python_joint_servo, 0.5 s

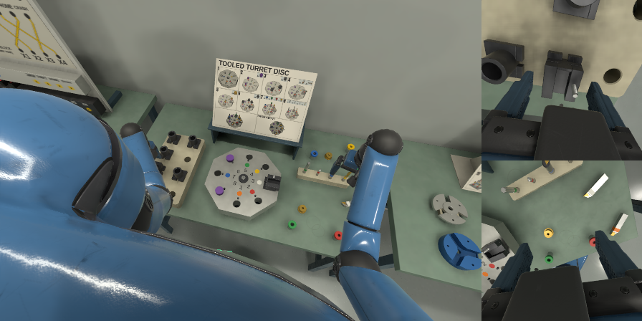R joints -10 24 95 0 -113 10, 574 -129 1076, 10 2 -99, 0 -100 -2, 94. L joints 57 20 70 0 -90 -133, 337 617 907, 0 0 -100, -97 -25 0, 80. Torso joints 831. Base. Head 28 58. Camera 90 33 1742, 46 25 -85, 48 -88 0
right.servo_j([-0.172, 0.419, 1.653, 0.001, -1.966, 0.172])
right.gripper.move(0.094)
left.servo_j([1.000, 0.353, 1.220, -0.003, -1.576, -2.321])
left.gripper.move(0.080)
torso.move(0.831)
base.move(0.000, 0.000, 0.000)
head.move(0.497, 1.016)

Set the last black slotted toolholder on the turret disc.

left.servo_j([1.001, 0.368, 1.077, 0.001, -1.441, -2.324])
